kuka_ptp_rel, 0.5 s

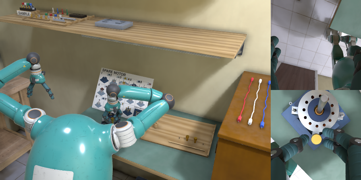R joints 110 60 -43 143 -80 101 -19, 342 -91 981, 27 15 -95, 60 -80 5, 24, tips 0 -21 145, 12 20 146, -12 21 146. L joints 127 109 -57 122 -52 115 -38, 320 341 1095, 0 0 -100, 0 -100 0, 126, tips 0 75 145, 12 -74 147, -12 -74 147. Torso joints 379. Camera -834 -500 1815, 86 20 -46, 22 -98 0

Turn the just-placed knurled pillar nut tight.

R: PTP_REL {A1 -3.27, A2 -3.11, A3 4.67, A4 0.05, A5 -0.36, A6 4.77, A7 -59.34}
R: GRIP(10.1)
R: SET_thumb({thumb_x 0.0, thumb_y 5.3, thumb_z 0.0})
R: SET_index({index_x 0.0, index_y -5.0, index_z 0.0})
R: SET_middle({middle_x 0.0, middle_y -3.2, middle_z 0.0})
L: PTP_REL {A1 0.29, A2 -0.11, A3 0.27, A4 -0.20, A5 0.19, A6 0.36, A7 0.19}
SET_torso({t1 -1.7})
